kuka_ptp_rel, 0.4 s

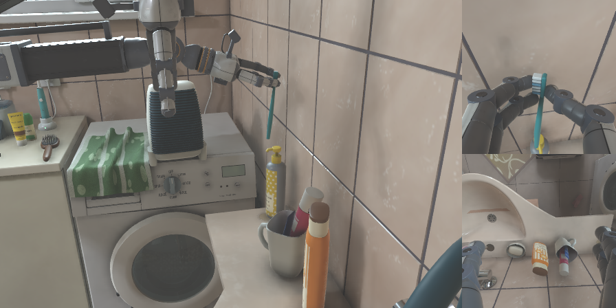R joints 5 114 219 0 -114 -95, 633 -221 436, 0 0 -100, 0 100 0, 126, tips 0 -75 146, 12 74 147, -12 74 147. L joints -3 93 185 9 -21 75, 885 113 371, 94 -11 -32, -14 -99 -9, 7, tips 0 14 145, 12 -12 146, -12 -7 146. Torso joints 700. Camera 627 -793 567, 16 91 -38, 98 -18 -3

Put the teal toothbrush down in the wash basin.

L: PTP_REL {A1 -1.42, A2 1.67, A3 -9.0, A4 -2.46, A5 -11.18, A6 -10.38}
L: GRIP(0.0)
